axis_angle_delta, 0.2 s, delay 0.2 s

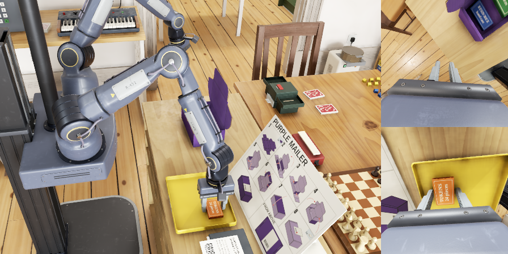R 471 -360 781, 0 0 -100, -100 2 0, 56. L 495 307 943, 17 1 -98, -67 -73 -13, 22. Base. Camera 190 -1141 1764, 19 76 -62, 98 -21 3

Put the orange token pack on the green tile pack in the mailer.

right position: 0.0 0.0 -0.1; gripper: 4.8
left position: 0.0 0.0 0.0
base: 0.0 0.0 0.0
